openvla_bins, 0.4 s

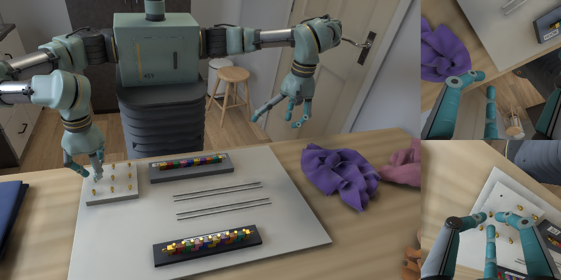R -311 84 697, -6 78 62, 97 -11 23, 19, tips 0 -17 146, 15 9 146, -15 9 146. L 231 -58 781, -6 79 62, -97 11 -23, 86, tips 0 111 126, 18 -10 146, -18 -10 147. Base. Camera 584, 6 -79 -62

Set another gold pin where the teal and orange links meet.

126 139 137 128 128 128 34 128 128 128 128 128 128 128 128 128 128 128 128 128 128 128 154 128 128 128 128 128 128 128 128 128 128 128 128
